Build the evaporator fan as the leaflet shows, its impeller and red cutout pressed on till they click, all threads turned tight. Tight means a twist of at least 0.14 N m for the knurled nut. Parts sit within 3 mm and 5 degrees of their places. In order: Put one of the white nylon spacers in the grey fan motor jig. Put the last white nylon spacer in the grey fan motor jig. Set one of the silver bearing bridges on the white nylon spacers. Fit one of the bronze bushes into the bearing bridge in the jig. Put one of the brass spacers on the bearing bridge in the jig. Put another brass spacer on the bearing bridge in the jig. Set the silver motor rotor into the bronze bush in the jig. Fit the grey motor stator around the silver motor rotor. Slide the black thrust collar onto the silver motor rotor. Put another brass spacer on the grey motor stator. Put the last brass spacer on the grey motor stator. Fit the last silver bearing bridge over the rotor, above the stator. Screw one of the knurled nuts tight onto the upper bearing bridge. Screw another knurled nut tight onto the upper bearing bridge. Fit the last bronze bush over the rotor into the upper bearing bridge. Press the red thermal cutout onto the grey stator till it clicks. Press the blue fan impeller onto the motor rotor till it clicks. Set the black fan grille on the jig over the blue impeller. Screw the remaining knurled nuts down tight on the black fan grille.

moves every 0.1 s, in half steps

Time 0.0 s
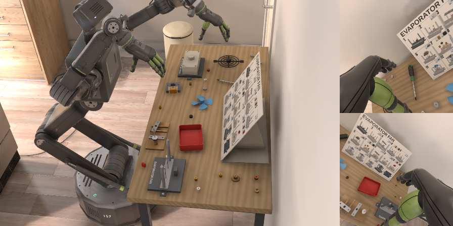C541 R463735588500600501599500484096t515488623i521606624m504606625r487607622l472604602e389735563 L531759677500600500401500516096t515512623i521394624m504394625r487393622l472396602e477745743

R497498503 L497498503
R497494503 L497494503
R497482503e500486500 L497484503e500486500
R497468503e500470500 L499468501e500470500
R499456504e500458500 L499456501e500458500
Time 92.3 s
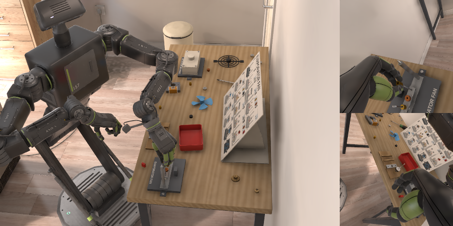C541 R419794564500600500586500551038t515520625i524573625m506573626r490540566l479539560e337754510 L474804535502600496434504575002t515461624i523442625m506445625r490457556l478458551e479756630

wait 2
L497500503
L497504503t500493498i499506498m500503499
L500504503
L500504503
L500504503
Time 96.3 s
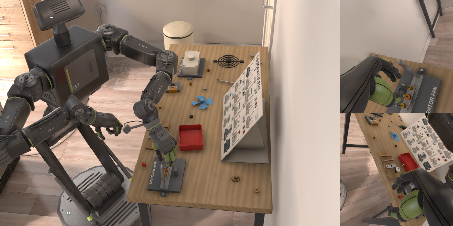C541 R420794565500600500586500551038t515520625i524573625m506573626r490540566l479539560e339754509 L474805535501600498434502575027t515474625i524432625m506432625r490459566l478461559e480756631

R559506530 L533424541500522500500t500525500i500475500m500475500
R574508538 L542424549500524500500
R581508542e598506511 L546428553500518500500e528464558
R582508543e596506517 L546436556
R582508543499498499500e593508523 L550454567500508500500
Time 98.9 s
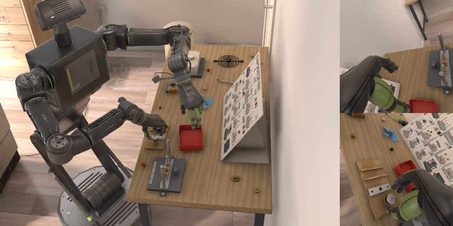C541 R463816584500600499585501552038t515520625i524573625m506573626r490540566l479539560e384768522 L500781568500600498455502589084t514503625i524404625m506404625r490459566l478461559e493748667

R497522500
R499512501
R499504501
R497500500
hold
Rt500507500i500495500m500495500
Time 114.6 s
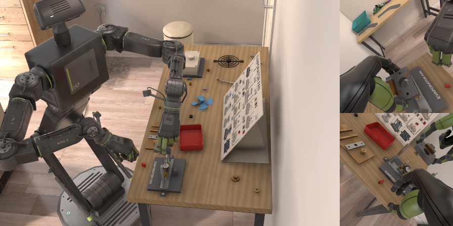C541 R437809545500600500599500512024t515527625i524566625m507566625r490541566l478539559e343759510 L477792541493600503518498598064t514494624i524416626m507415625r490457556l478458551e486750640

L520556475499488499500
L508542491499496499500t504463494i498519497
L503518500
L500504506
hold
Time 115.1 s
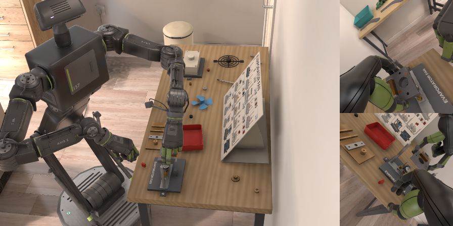C541 R437809545500600500599500512024t515527625i524566625m507566625r490541566l478539559e343759510 L478799539493600502515499599064t515495624i524416625m507416625r490457556l478458551e484755637

hold
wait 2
R499498504 L500496506
R500498506
hold
hold
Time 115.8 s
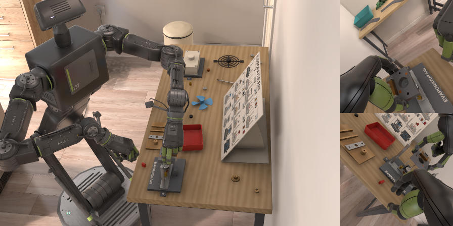C541 R437809545500600500599500512024t515527625i524566625m507566625r490541566l478539559e343759510 L479800539493600502515499599064t515495624i524416625m507416625r490457556l478458551e484755638

hold
L500500503
L500508503
L499512504
L499510504
L500510503
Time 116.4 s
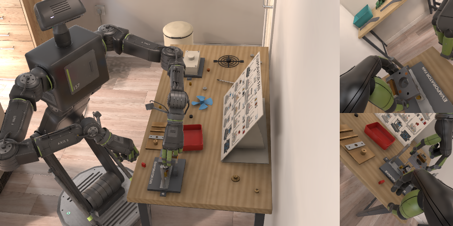C541 R437809545500600500599500512024t515527625i524566625m507566625r490541566l478539559e343759510 L479802539493600502515499599064t515495624i524416625m507416625r490457556l478458551e484756638

L500510503
hold
hold
hold
L500498503
L500500503
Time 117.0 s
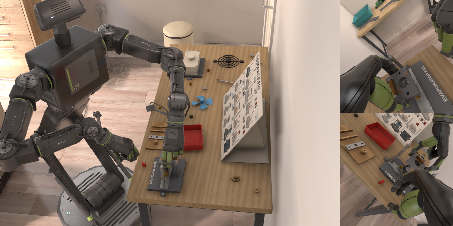C541 R437809545500600500599500512024t515527625i524566625m507566625r490541566l478539559e343759510 L479805539493600502515499599064t515495624i524416625m507416625r490457556l478458551e484758638

L499502504
L497502503
hold
L500500503
hold
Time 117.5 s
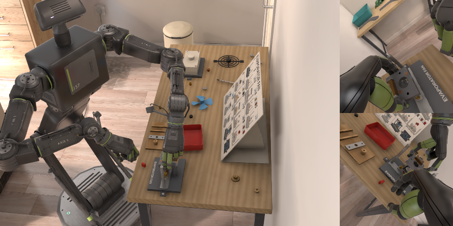C541 R437809545500600500599500512024t515527625i524566625m507566625r490541566l478539559e343759510 L479806539493600502515499599064t515495624i524416625m507416625r490457556l478458551e484758638

hold
hold
L497498503
L497500503
L499504504
L500504503
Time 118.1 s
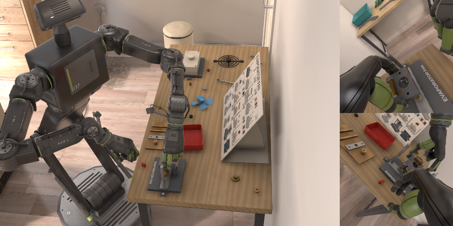C541 R437809545500600500599500512024t515527625i524566625m507566625r490541566l478539559e343759510 L479807539493600502515499599064t515495624i524416625m507416625r490457556l478458551e484759638

L500504503
L497502503
L499502504
L499502504
L500500503
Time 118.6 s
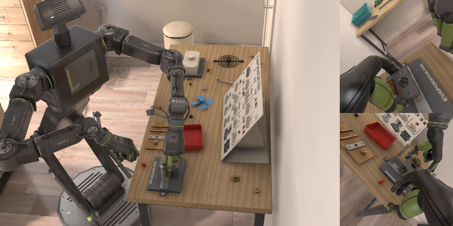C541 R437809545500600500599500512024t515527625i524566625m507566625r490541566l478539559e343759510 L479809539493600502515499599064t515495624i524416625m507416625r490457556l478458551e483760638

hold
hold
hold
L499506504
L499516504
L500522503
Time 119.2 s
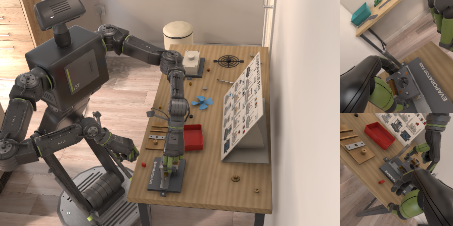C541 R437809545500600500599500512024t515527625i524566625m507566625r490541566l478539559e343759510 L479812539493600502515499599064t515495624i524416625m507416625r490457556l478458551e483762638

L499518501
L500514503
L500508503
L499502504
hold
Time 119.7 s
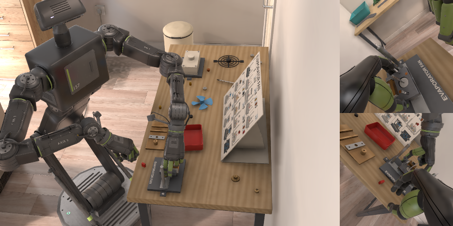C541 R437809545500600500599500512024t515527625i524566625m507566625r490541566l478539559e343759510 L479816539493600502515499599064t515495624i524416625m507416625r490457556l478458551e482764637

hold
hold
L500498503499500501500t500481499i499510499m500509498
Lt499500500i500501500m500501500
Lt500502500i500498500m500498500
Lt500504500i500496500m500496500
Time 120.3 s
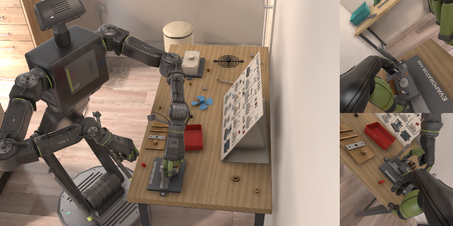C541 R437809545500600500599500512024t515527625i524566625m507566625r490541566l478539559e343759510 L479816539493600502515500599068t515497624i524415625m507415625r490457556l478458551e482764638

Lt500507500i500490500m500490500r500501502l500501501
Li500491500r500503503l501503503
Lt500502500r500502506l500501504
Lt500498500i500499500m500499500r500501504l501501503
Lr500500503l500499504
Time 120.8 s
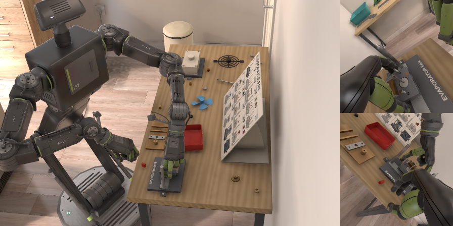C541 R437809545500600500599500512024t515527625i524566625m507566625r490541566l478539559e343759510 L479816539493600502515500599082t515503624i524405625m507405625r490460561l478460555e482764638

Lr500500502l501501504
Lr500500502l501501504
Lr500500502
Lr500500502
L499484504r500500502e503484500
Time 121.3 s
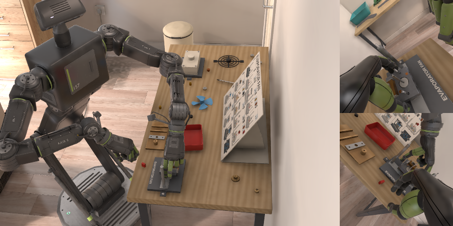C541 R437809545500600500599500512024t515527625i524566625m507566625r490541566l478539559e343759510 L479816539493600502515500599081t515501624i524405625m507405625r490460564l479461559e482764638

L499462504e506472500
L500438503r500500501e506468497
L497428503
L499422501
L500422503
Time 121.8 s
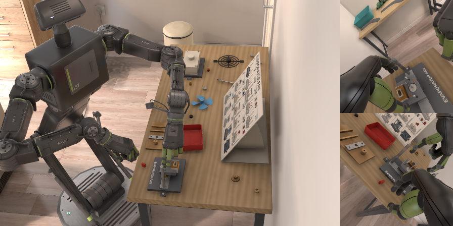C541 R437809545500600500599500512024t515527625i524566625m507566625r490541566l478539559e343759510 L479799539493600502515500599081t515501624i524405625m507405625r490460566l479461560e484756638

L499432504
L497446503
L499464501
hold
hold
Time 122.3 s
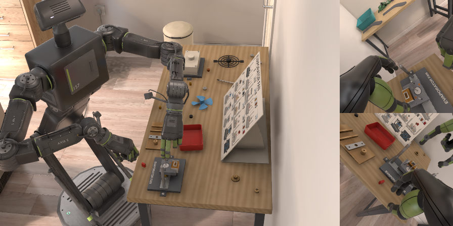C541 R437809545500600500599500512024t515527625i524566625m507566625r490541566l478539559e343759510 L478789539493600502515500599081t515501624i524405625m507405625r490460566l479461560e484750637

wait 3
Lt500501500i499498500m499506499
Lt500505500i496495500m498527491
Lt500508499i494491499m498542474
Lt500509499i493492499m500541460
Lm503524460
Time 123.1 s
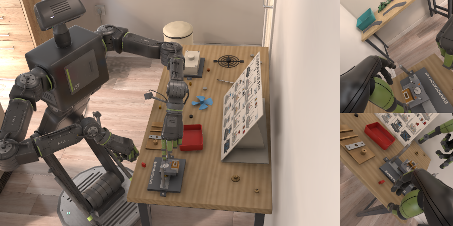C541 R437809545500600500599500512024t515527625i524566625m507566625r490541566l478539559e343759510 L478789539493600502515499599073t515507624i519397625m503441608r490460566l479461560e484750637

hold
Lt500501500m500501491
Lm500500497
Li500498499
L500496508t500494501i500505501
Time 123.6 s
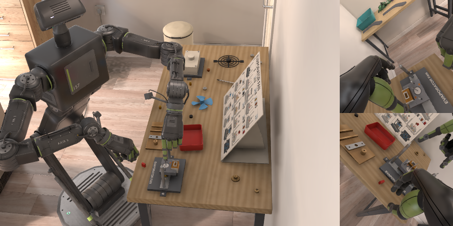C541 R437809545500600500599500512024t515527625i524566625m507566625r490541566l478539559e343759510 L478789539493600502515499599070t515512623i516398625m506456575r490460566l479461560e484750637

L500496530500502500500t500489501i500512501
L498498555499506499500t500486500i499510500
L498498582499508499500t500488496e530498574
L497498598500510500500t500488490i500508489e529498587
L497498606500510500500t501487484i501511484
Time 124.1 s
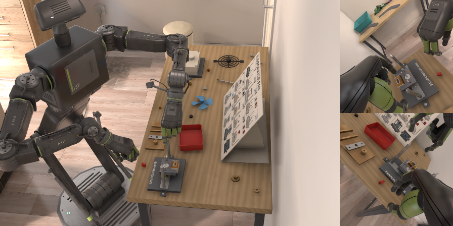C541 R437809545500600500599500512024t515527625i524566625m507566625r490541566l478539559e343760510 L479789554494600501520500598044t515493620i515413624m506456575r490460566l479461560e490750653

L496500608500510500500t501489486i501510483
L498498609500512500500t501488492i501509491
L499498608501512499500t500490497i501510497
L502502608501512499500t500498499i501503499
L506504606501510501500t500494498i501507498m500500497r500499498l500499498
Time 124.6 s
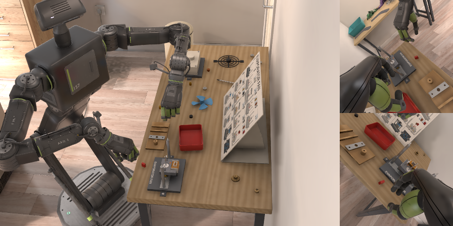C541 R437809545500600500599500512024t515527625i524566625m507566625r490541566l478539559e343760510 L479790586495600501531500595020t517478606i517428607m506456574r490460566l479461560e493753680

L517512605501496501500t500501500i500503500m500500499r500500501l500499500e483500601
L530518601500478500500t500499500m500500501r500500501
L541526595500468500500m500500501l500500501
L546532589501466499500t501492498i502508497m500500499r500500498l500500499
L549540583501464499500t501498500i500500501m499500500r500499500l500501500
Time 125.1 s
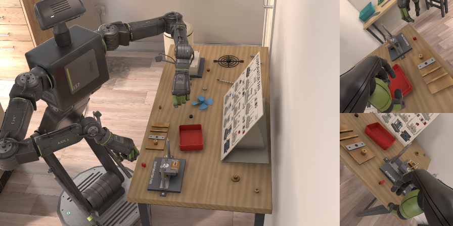C541 R437809546500600500599500512024t515527625i524566625m507566625r490541566l478539559e343759510 L488796609495600500512500599015t517475606i517433607m506456574r490460566l478460559e486753707

L547550576500466500500t501495499i501504499m500500499r500500499l501500499
L541564562500480497500t500503501i499496501m500500501r500500501l501500501
L533578547501494496500
L528584531501502496500l500500501
L524580522500504494500
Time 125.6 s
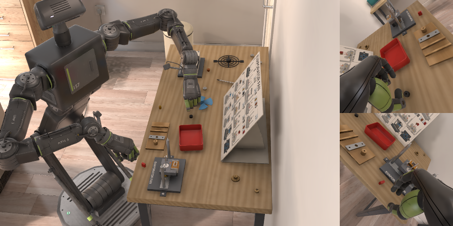C541 R437809546500600500599500512024t515527625i524566625m507566625r490541566l478539559e343759510 L500817625498600500496500600015t517474606i517432607m506457574r490460566l479461560e479755719

L515562516
L509542511
L503520506500500497500
hold
hold
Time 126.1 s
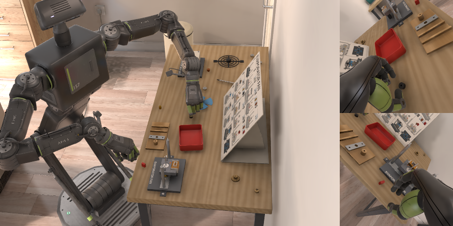C541 R437809546500600500599500512024t515527625i524566625m507566625r490541566l478539559e343759510 L502825627500600500497500600015t517475606i517432607m506457574r490460566l479461560e478758720

hold
hold
L499496499
L497496497
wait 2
L499498499
hold
L500506500
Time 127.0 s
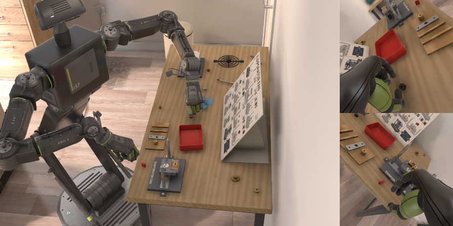C541 R437809546500600500599500512024t515527625i524566625m507566625r490541566l478539559e343759510 L502825626500600500497500600015t517475606i517432607m506457574r490460566l479461560e478758719

L501518501
L501526501
L501526501e505504491
L500520500500500500500e507500490
L497514500
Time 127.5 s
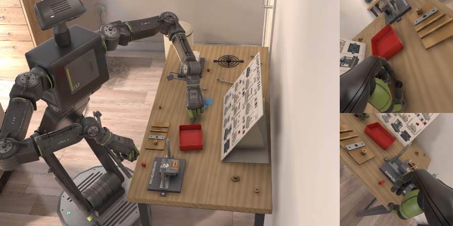C541 R437809546500600500599500512024t515527625i524566625m507566625r490541566l478539559e343759510 L503831626500600500497500600015t517475606i517432607m506457574r490460566l479461560e479759718

L497508500
hold
hold
Lt500495500i500504501
hold
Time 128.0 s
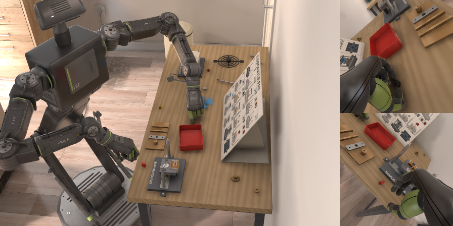C541 R437809546500600500599500512024t515527625i524566625m507566625r490541566l478539559e343759510 L503832626500600500497500600014t517474606i517433607m506457574r490460566l479461560e479759717

Li500505500
Li501505500
Lt500499500i500505500
Lt500498500i500505500
Lt500497500i500505500
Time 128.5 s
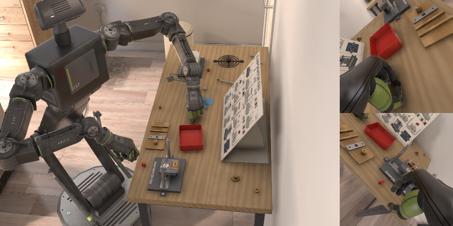C541 R437809546500600500599500512024t515527625i524566625m507566625r490541566l478539559e343759510 L503832626500600500497500600005t517469607i518441608m506457574r490460566l479461560e479759717

Lt501496500i501505500
Lt500500499i500502499
Lt501498498i501503497m500500497r500500497l500500497
hold
Lt501495498i501504498m500500497r500500497l501500497
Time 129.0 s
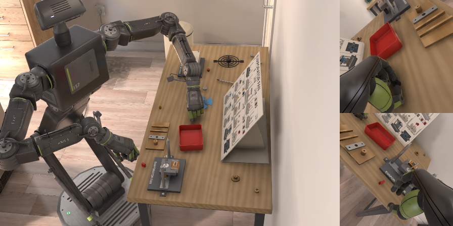C541 R437809546500600500599500512024t515527625i524566625m507566625r490541566l478539559e343759510 L503832626500600500497500600003t518467606i519441608m506456571r490460563l479461557e479759717

Lt500497499m500500497r500500497l501499498
Lm500500497r500500497l501499498
Lm500500497r500500497l500500498
R494500500 L497494500m500500497r500500497l500500498
R476504502500498500500 L496474499
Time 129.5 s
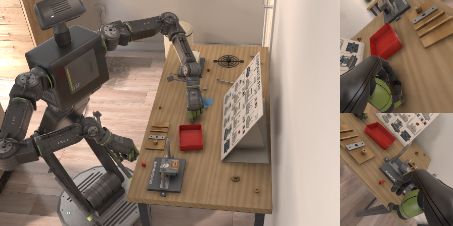C541 R437809546500600500599500512024t515527625i524566625m507566625r490541566l478539559e343759510 L503832626499600500497500600003t518467606i519441608m506456567r490460559l479460554e479759717

R458510505 L494450495m500499497r500499498l500499498
R441514505500496500500 L483438477
R435516506 L468440455
R445514504500498500500 L458440434t499497499r499498499
R462510503500498500500 L453442424500498500500
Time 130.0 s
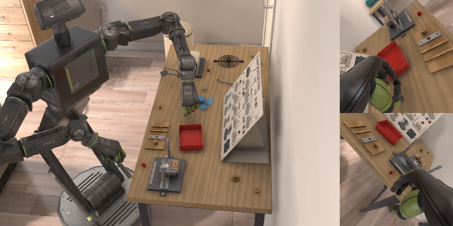C541 R422813547500600499599500514024t515527625i524566625m507566625r490541566l478539559e330759511 L496816615500600500497500600003t518467606i519441608m506455564r490458557l479459552e482757714

R480504501 L451442420
R493500502 L453442421500498500500
L458444418500496500500e532490426
L464446412499492501500e532486412
L473450408499486501500
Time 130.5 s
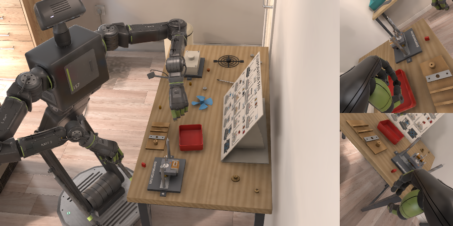C541 R421813547500600499599500515024t515527625i524566625m507566625r490541566l478539559e327759512 L485802592499600500492500600003t517467606i519441608m506455564r490457557l478459552e490756695

L480456403500484500500
L487456401500482500500
L487460401500482500500
L486464400499482499500
L486474400499482499500e490482390
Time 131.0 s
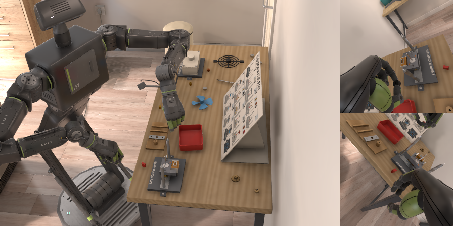C541 R421813547500600499599500515024t515527625i524566625m507566625r490541566l478539559e327759512 L481792568499600501477499597003t517467606i519441608m506455564r490457557l478459552e493753666

L483494400499480499500e483486395
L483516403499482499500
L482536413499482499500
L484542428499484499500
L490548458
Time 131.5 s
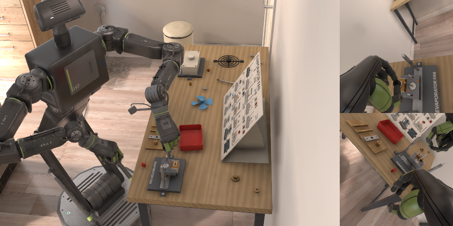C541 R421813547500600500599500515024t515527625i524566625m507566625r490541566l478539559e327759512 L476797543499600500461499592003t517467606i519441608m506455564r490457557l478459552e486753641

L496540483
L501522499
L500506503
hold
hold
hold
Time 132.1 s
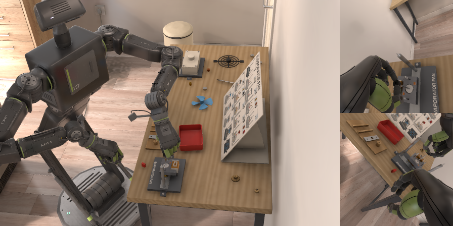C541 R421813547500600500599500515024t515527625i524566625m507566625r490541566l478539559e327759512 L476803540500600500461500592003t517467606i519441608m506455564r490457557l478459552e484756638

hold
L500498506
L502500507
hold
hold
hold
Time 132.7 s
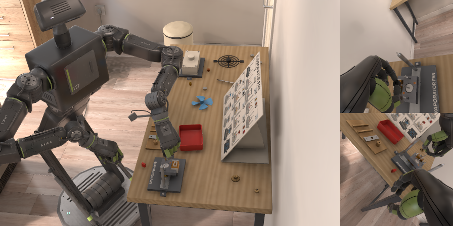C541 R421813547500600500599500515024t515527625i524566625m507566625r490541566l478539559e327759512 L476803540500600500461500592003t517467606i519441608m506455564r490457557l478459552e485757639

L499502504
L497506503499498499500
L499506504
L500504503
L500504503
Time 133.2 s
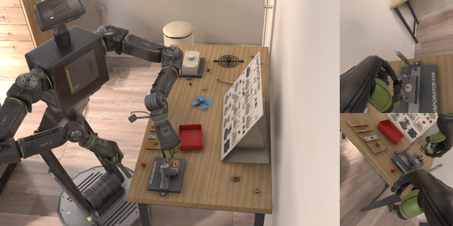C541 R421813547500600500599500515024t515527625i524566625m507566625r490541566l478539559e327759512 L476805540500600499460501592003t517467606i519441608m506455564r490457557l478459552e485758639

L499504501
L499502501
hold
hold
hold
L500506503
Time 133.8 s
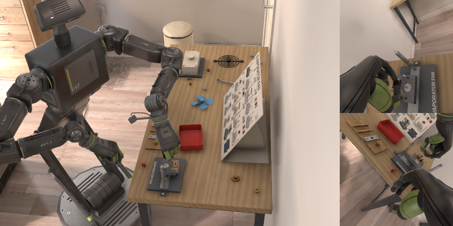C541 R421813547500600500599500515024t515527625i524566625m507566625r490541566l478539559e327759512 L476806540500600499460501592003t517467606i519441608m506455564r490457557l478459552e484758639

L499518501
L499532501
L500540503
L499536504e496516499
L499524504e497508500
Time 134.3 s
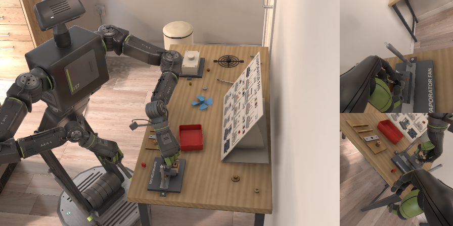C541 R421813547500600500599500515024t515527625i524566625m507566625r490541566l478539559e327759512 L476814540500600500460500592003t517467606i519441608m506455564r490457557l478459552e484762639

L500514503e497506497
L500510503t501498499i500504498e499506501
Lt500499500i500501500
Lt500501500i500499500
Lt500504501i500497500
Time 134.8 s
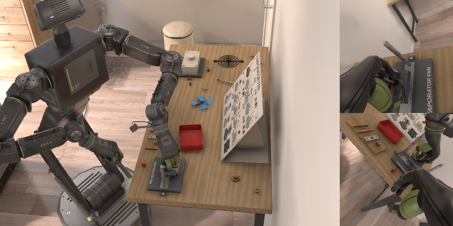C541 R421813547500600500599500515024t515527625i524566625m507566625r490541566l478539559e327759512 L476817540500600499460501592005t517468607i518440609m506455564r490457557l478459552e483763639

Lt500505500i500495499
hold
Lt500501499
Li500498500m500500502r500501502l500500501
hold
hold
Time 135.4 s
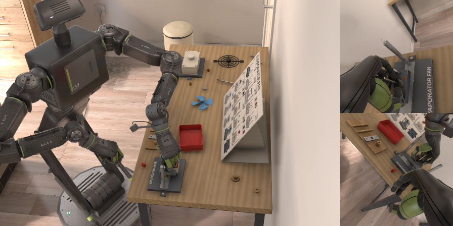C541 R421813547500600500599500515024t515527625i524566625m507566625r490541566l478539559e327759512 L476817540500600499460501592011t518472606i518435608m506455566r490458559l478459553e483763639

R508494524500496500500 L499476501m500501503r500500502l500500502
R519488550500492500500 L499454501m500501504
R530480574500490500500 L500436503i499500500m500501505r500500502
R533480588500488500500 L503430508m500500505r500500502l500500502
R537484596500482500500e599512499 L511426521r500500502l501502504
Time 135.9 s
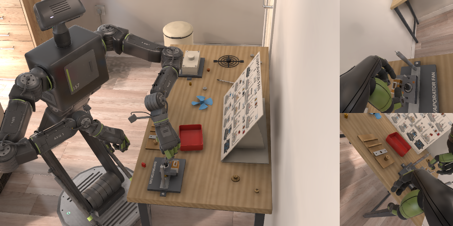C541 R428810563500600500597500524024t515527625i524566625m507566625r490541566l478539559e341762510 L476803541500600499460501592011t518472606i517435608m506457572r490458562l478459556e484758639

R540490599500476500500e606510505 L520428535r500500502
R540498599500472500500 L529428545m500500501r500500502l501501503
R541506597500468500500 L538430554499502501500m500500501r500500502e520466549
R541510597500468500500 L549440559500506500500e521470560
R541512597500474500500 L556452563500512500500r500501501
